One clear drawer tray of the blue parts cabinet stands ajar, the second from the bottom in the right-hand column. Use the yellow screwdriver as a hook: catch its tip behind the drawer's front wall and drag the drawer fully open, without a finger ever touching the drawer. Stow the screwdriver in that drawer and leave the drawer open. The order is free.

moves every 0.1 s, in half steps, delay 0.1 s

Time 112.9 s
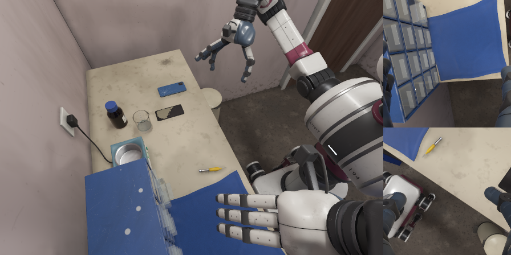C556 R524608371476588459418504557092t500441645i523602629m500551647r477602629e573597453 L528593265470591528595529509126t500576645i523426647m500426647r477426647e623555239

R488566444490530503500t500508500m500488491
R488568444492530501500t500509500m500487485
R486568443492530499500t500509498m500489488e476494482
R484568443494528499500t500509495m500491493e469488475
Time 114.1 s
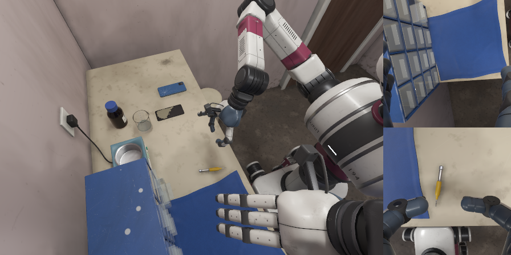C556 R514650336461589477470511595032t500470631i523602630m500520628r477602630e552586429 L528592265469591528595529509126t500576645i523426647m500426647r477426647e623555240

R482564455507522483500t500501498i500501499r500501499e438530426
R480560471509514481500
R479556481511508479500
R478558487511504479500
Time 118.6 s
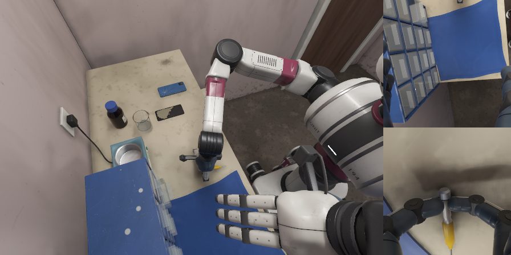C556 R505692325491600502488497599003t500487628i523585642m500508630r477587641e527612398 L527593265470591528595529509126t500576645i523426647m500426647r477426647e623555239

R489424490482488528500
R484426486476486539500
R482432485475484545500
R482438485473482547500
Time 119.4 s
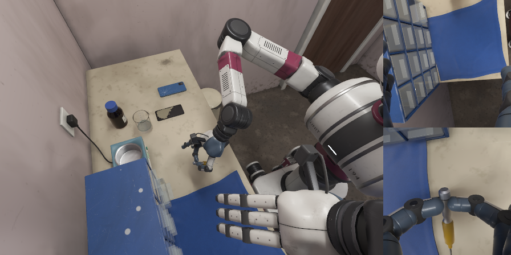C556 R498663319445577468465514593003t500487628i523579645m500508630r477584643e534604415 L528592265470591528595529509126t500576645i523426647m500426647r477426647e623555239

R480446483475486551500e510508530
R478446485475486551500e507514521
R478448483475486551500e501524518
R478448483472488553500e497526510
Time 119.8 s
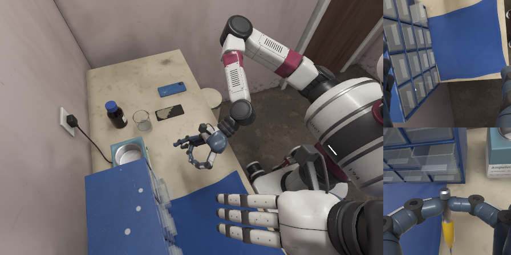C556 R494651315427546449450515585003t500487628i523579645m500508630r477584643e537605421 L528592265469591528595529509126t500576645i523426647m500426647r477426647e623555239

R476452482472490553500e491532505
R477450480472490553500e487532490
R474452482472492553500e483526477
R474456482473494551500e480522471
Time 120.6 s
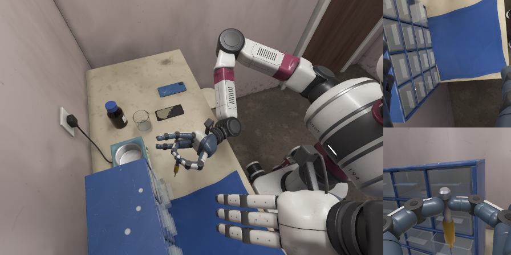C556 R484630307428470437433501575003t500488628i523579645m500508630r477584643e531615416 L528592265469591528595529509126t500576645i523426647m500426647r477426647e623555239

hold
R498498500
hold
hold
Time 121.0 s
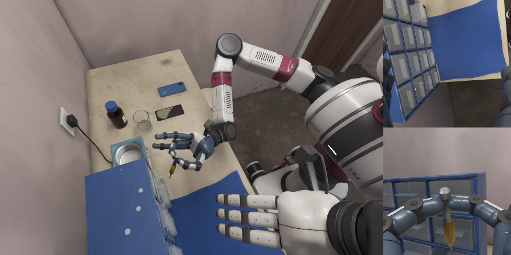C556 R484628306431462438433500574003t500487628i523579645m500508631r477584643e530617415 L528592265469591528595529509126t500576645i523426647m500426647r477426647e623555239

R489510494
R477518489e491502477
R470530484i500499500m500475479e489496466
R470536484e488494460
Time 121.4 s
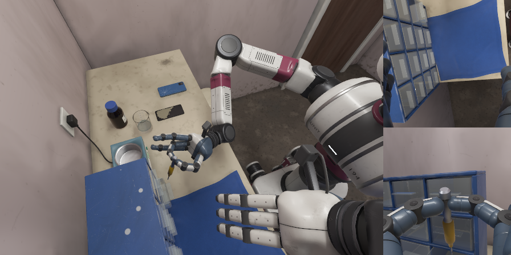C556 R481630305431462438433500575003t500487628i523579645m500508631r477584643e529618413 L528592265469591528595529509126t500576645i523426647m500426647r477426647e623555239

R476540484e488496458
R484540488e489498462
R510530497502502498500e496496483
R539516510503502496500e503494507
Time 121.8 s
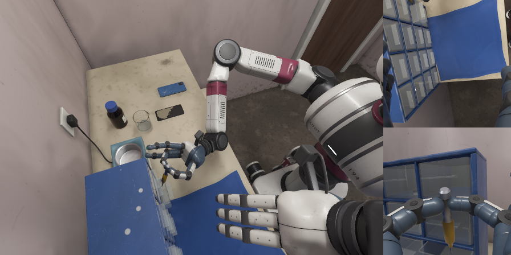C556 R476637302431462438433500574003t500487628i523578645m500508631r477584643e527617404 L528593265470591528595529509126t500576645i523426647m500426647r477426647e623555239

R556504518503500494500
R560502521505500495500
R562500521505500497500
R560498519503500496500
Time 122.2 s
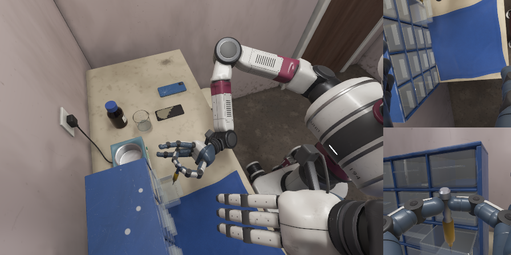C556 R488640306429466438434500575003t500488628i523578645m500508631r477584643e529615409 L528593265470591528595529509126t500576645i523426647m500426647r477426647e623554239

R554498518503500496500
R544498514e505492511
R531498510
R521500505
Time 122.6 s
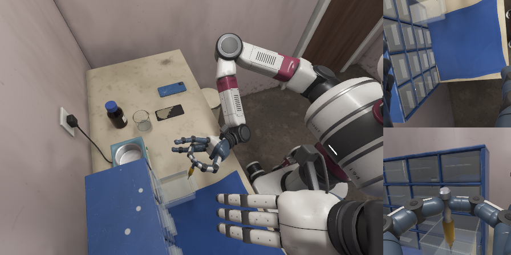C556 R498640309429469437434500575003t500488628i523578645m500508631r477584643e530615412 L528592265469591528595529509126t500576645i523426647m500426647r477426647e623555239

R512500504
hold
hold
hold
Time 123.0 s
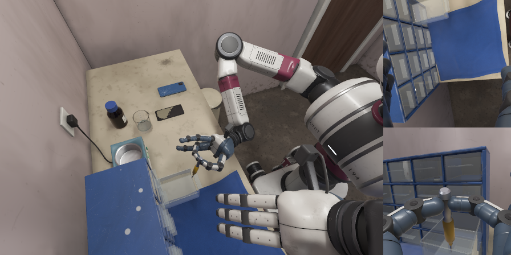C556 R500639310429468437434500575003t500488628i523578645m500508631r477584643e530615412 L528592265469591528595529509126t500576645i523426647m500426647r477426647e623555239

R494502497505500495500
R487504494510500489500
R474506486517502480500
R462508480524504471500
R457512478531506464500e514454502
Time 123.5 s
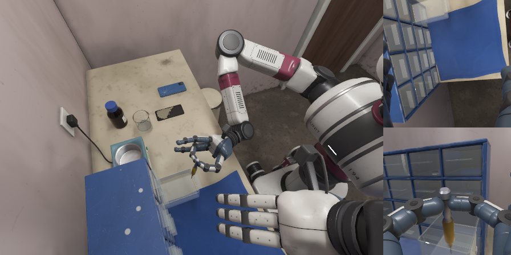C556 R497641308426478436434500575003t500488628i523578645m500508631r477584643e531611412 L528592265470591528595529509126t500576645i523426647m500426647r477426647e623555239

R459518478534506460500e513456496
R462522480534506458500e510460487
R466524481534506458500e507464481
R468524481532506458500e506462473
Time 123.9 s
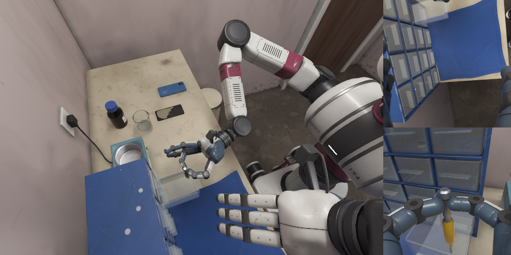C556 R489645304423513438437500578003t500488628i523578645m500508631r477584643e533603411 L528593265470591528595529509126t500576645i523426647m500426647r477426647e623555239

R472526484530506460500e503464464
R472524486530506462500e499472462
R474528486528504462500e495484461
R478526487523504467500e491500464
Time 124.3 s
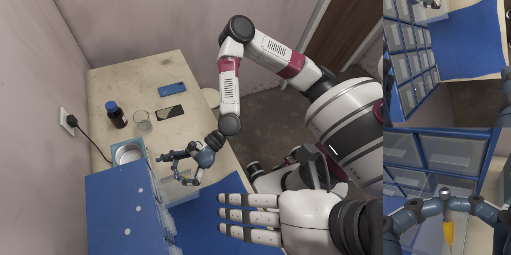C556 R482651300429547448441499581003t500488628i523578645m500508630r477584643e533596405 L528592265469591528595529509126t500576645i523426647m500426647r477426647e623554239

R487522492518502476500e487518478
R493518495512500484500e484532486
R494514497508500487500e485534492
R496510499505500493500e492518497
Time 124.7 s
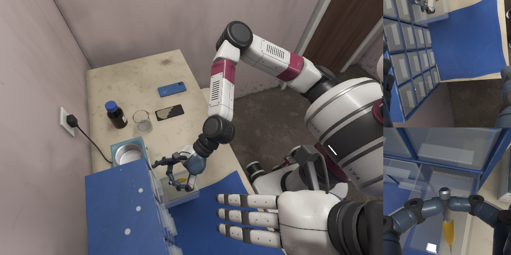C556 R479656298439566456442500581003t500488628i523578645m500508630r477584643e531599399 L528592265469591528595529509126t500576645i523426647m500426647r477426647e623554240

Re496510499
hold
hold
Rt500515491m500475478
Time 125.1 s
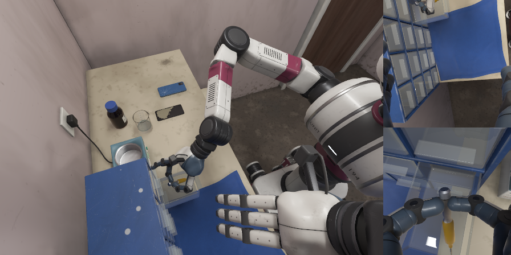C556 R479657298441569458442500581003t500488628i523578645m500508631r477584643e530602399 L528592265469591528595529509126t500576645i523426647m500426647r477426647e623555239

Rt500508496m500485490r500502499
Rt500500499m500499500r500501500
Rt500498500m500501500
Rt500497500m500503500
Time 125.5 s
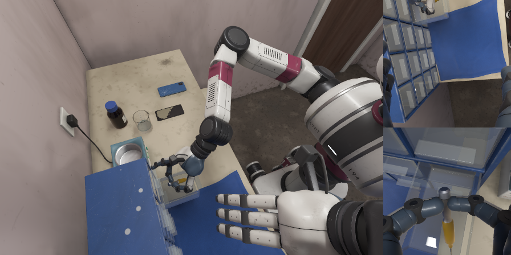C556 R479657298441569458442500581004t500487628i523578645m500508631r477585643e530602399 L528592265469591528595529509126t500576645i523426647m500426647r477426647e623555239

Rt500496500m500504500r500499500
Rt500495500i500507497m500507500r500505497
Rt500498500i500516491r500511492
Ri500516490r500514490
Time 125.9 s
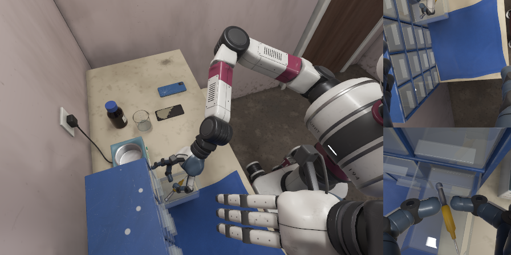C556 R479657298441569458442500581012t500483628i523579644m500512631r477585642e530602399 L528592265469591528595529509126t500576645i523426647m500426647r477426647e623555239

Ri500515490
Rt500500501i500510493
R504494503t500499501i500507495m500501500
R509486505i500504497r500504497
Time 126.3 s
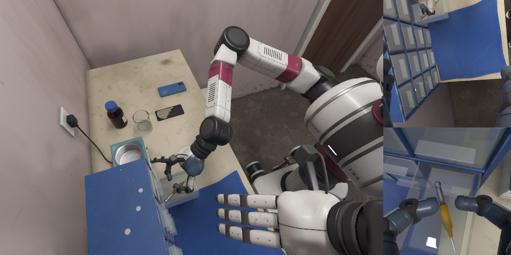C556 R479657298441569458442500581016t500482628i523598633m500516631r477596635e530602399 L528592265469591528595529509126t500576645i523426647m500426647r477426647e623555239

R518472513t500495500i500502498m500505499r500504497
R531454523r500504497
R546442533t500493500i500501499m500507500r500504496
R557434540498500502500t500492500i500503497m500508500
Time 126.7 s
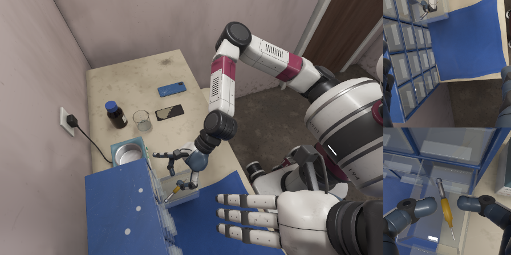C556 R482651301441568458442500581023t500479629i523601631m500519630r477599632e532599403 L528593265470591528595529509126t500576645i523426647m500426647r477426647e623555239

R560434545
R559438543500500502500t500491500m500509500
R548452535500500502500t500494501m500505500
R533468523t500493502m500506502
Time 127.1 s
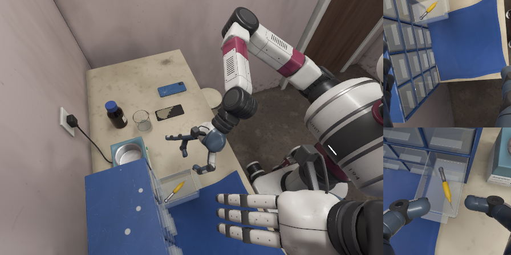C556 R495638310440567457442500581038t500472629i523601631m500528630r477602629e538593414 L528592265470591528595529509126t500576645i523426647m500426647r477426647e623555239

R518482513500500500500
Rt500497502
hold
hold
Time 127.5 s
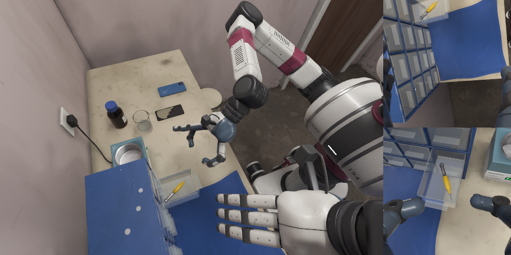C556 R499633313439566456442500581050t500465630i523601631m500533632r477602629e541591418 L528593265470591528595529509126t500576645i523426647m500426647r477426647e623555239

hold
hold
hold
hold
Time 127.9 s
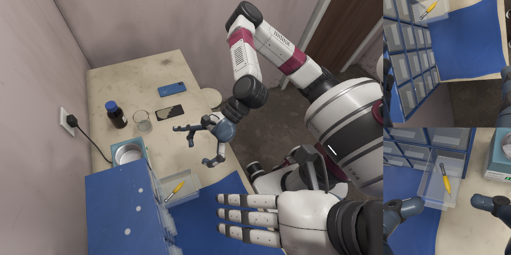C556 R499633313439566456442500581051t500465631i523601631m500533632r477602629e541591417 L528592265469591528595529509126t500576645i523426647m500426647r477426647e623555239

hold
hold
hold
hold
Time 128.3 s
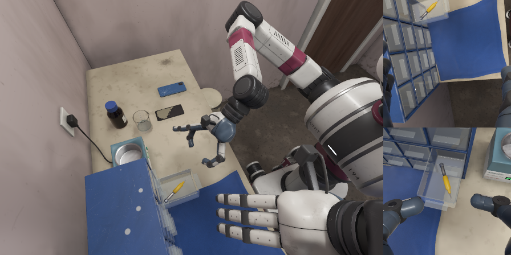C556 R499633313439566456442500581051t500465631i523601631m500533632r477602629e541591417 L528592265469591528595529509126t500576645i523426647m500426647r477426647e623555239

done
